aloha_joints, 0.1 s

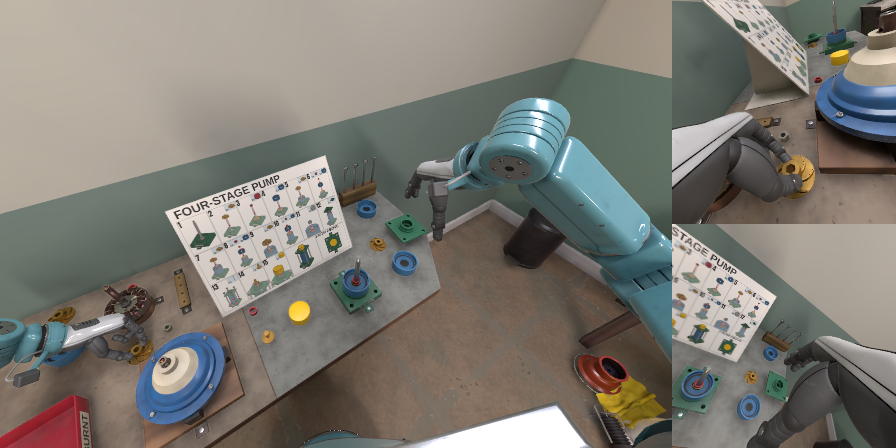R joints 47 50 -29 132 48 -103 50, 433 -250 333, 0 0 -100, 100 0 0, 96, tips 15 -12 123, 21 106 124, 4 106 125. L joints 40 54 -63 48 131 -56 -72, 420 412 23, -22 -26 -94, -77 64 0, 8, tips 16 -30 124, 16 -63 125, 6 -44 70. Torso joints 407. Base. Camera 117 -16 665, 68 -14 -72, -20 -98 0
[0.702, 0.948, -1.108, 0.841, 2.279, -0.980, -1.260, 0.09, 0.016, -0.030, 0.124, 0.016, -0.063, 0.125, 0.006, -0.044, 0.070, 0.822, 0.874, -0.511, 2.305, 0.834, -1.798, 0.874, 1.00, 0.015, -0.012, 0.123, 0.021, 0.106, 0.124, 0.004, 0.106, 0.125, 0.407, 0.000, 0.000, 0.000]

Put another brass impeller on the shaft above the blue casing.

[0.702, 0.950, -1.108, 0.842, 2.279, -0.981, -1.260, 0.00, 0.016, -0.037, 0.122, 0.016, -0.056, 0.123, 0.006, -0.044, 0.068, 0.822, 0.874, -0.512, 2.305, 0.834, -1.798, 0.874, 1.00, 0.015, -0.012, 0.123, 0.021, 0.106, 0.124, 0.004, 0.106, 0.125, 0.407, 0.000, 0.000, 0.000]
